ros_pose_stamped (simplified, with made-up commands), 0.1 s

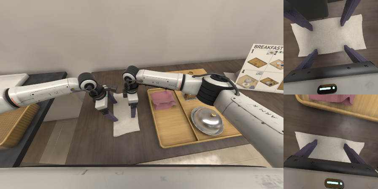R 456 63 839, -2 8 -100, -98 -19 0, 116. L 432 165 840, 4 -20 -98, -98 -20 0, 116. Base. Head 0 52. Camera 145 0 1360, 62 0 -78, 0 -100 0
right_pose: {position: {x: 0.4560, y: 0.0633, z: 0.8390}, orientation: {x: -0.772, y: 0.635, z: 0.030, w: 0.024}}
right_gripper: {position: 0.1163}
left_pose: {position: {x: 0.4317, y: 0.1649, z: 0.8397}, orientation: {x: 0.769, y: -0.630, z: 0.081, w: 0.066}}
left_gripper: {position: 0.1162}
base: {forward: 0.0000, left: 0.0000, turn_left: 0.000}
head: {pan: 0.000, tilt: 0.902}

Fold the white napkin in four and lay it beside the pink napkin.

right_pose: {position: {x: 0.4559, y: 0.0631, z: 0.8382}, orientation: {x: -0.772, y: 0.635, z: 0.030, w: 0.024}}
left_pose: {position: {x: 0.4316, y: 0.1644, z: 0.8387}, orientation: {x: 0.769, y: -0.630, z: 0.081, w: 0.066}}
base: {forward: 0.0000, left: 0.0001, turn_left: 0.000}
head: {pan: 0.003, tilt: 0.901}
